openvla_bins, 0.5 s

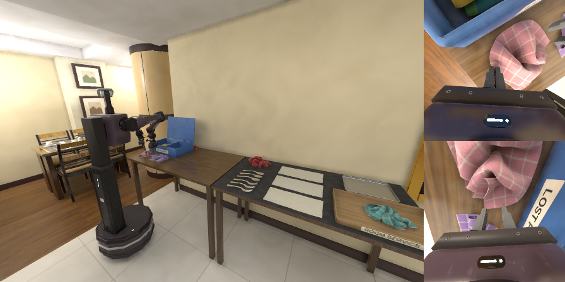R -682 140 1886, 1 96 26, 31 -25 92, 32. L -829 106 1990, 29 95 14, 34 3 -94, 2. Base. Camera 656, -3 -96 -26

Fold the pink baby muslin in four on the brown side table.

128 146 133 128 121 125 74 128 128 128 128 128 128 0 128 128 128
